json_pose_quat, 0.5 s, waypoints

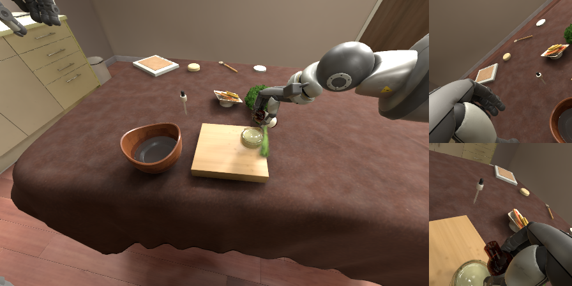R 629 -85 109, -10 23 -97, 89 46 2, 14, tips 13 21 104, 18 47 105, 4 48 106, -11 54 102, -24 52 92. L 531 271 337, 0 0 -100, -100 0 0, 41, tips 13 -15 104, 18 -68 105, 3 -69 105, -10 -69 102, -23 -74 92. Camera 286 6 384, 67 5 -74, 8 -100 0
{"right": {"position": [0.629, -0.085, 0.109], "rotation": [0.104, -0.513, -0.849, -0.073], "gripper": 0.014, "thumb": [0.013, 0.021, 0.104], "index": [0.018, 0.047, 0.105], "middle": [0.004, 0.048, 0.106], "ring": [-0.011, 0.054, 0.102], "little": [-0.024, 0.052, 0.092]}, "left": {"position": [0.531, 0.271, 0.337], "rotation": [0.000, 0.707, -0.707, -0.001], "gripper": 0.041, "thumb": [0.013, -0.015, 0.104], "index": [0.018, -0.068, 0.105], "middle": [0.003, -0.069, 0.105], "ring": [-0.010, -0.069, 0.102], "little": [-0.023, -0.074, 0.092]}}

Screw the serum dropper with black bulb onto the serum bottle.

{"right": {"position": [0.598, 0.003, 0.127], "rotation": [0.316, -0.523, -0.754, -0.240], "gripper": 0.000, "thumb": [0.012, 0.030, 0.103], "index": [0.017, 0.044, 0.104], "middle": [0.004, 0.045, 0.106], "ring": [-0.011, 0.052, 0.101], "little": [-0.023, 0.051, 0.092]}, "left": {"position": [0.661, 0.206, 0.225], "rotation": [0.000, 0.707, -0.707, 0.000], "gripper": 0.043, "thumb": [0.012, -0.011, 0.104], "index": [0.018, -0.067, 0.105], "middle": [0.003, -0.068, 0.105], "little": [-0.023, -0.070, 0.092]}}
